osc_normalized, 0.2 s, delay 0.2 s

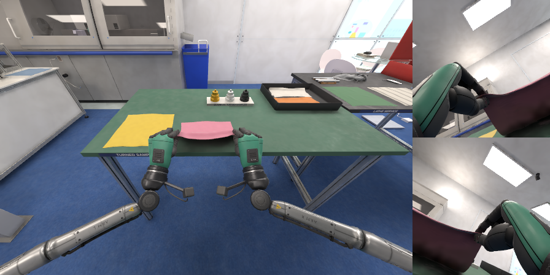R 569 -103 90, 97 15 -20, 20 0 98, 0, tips 14 40 124, 17 50 125, 6 45 63, -10 43 56, -22 42 51. L 564 103 92, 96 -17 -20, -21 1 -98, 0, tips 15 -36 125, 17 -49 125, 7 -45 62, -10 -43 56, -22 -42 51. Base. Head 0 28. Camera 189 0 397, 75 0 -66, 0 -100 0

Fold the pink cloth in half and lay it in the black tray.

[0.101, -0.008, 0.155, -0.001, 0.152, 0.004, 1.00, 0.000, 0.000, 0.000, 0.000, 0.000, 0.000, 0.000, 0.000, 0.000, 0.000, 0.000, 0.000, 0.000, 0.000, 0.000, 0.112, -0.001, 0.156, 0.002, 0.153, 0.012, 0.99, 0.000, 0.000, 0.000, 0.000, 0.000, 0.000, 0.000, 0.000, 0.000, 0.000, 0.000, 0.000, 0.000, 0.000, 0.000, 0.000, 0.000, 0.000, 0.000, 0.000]
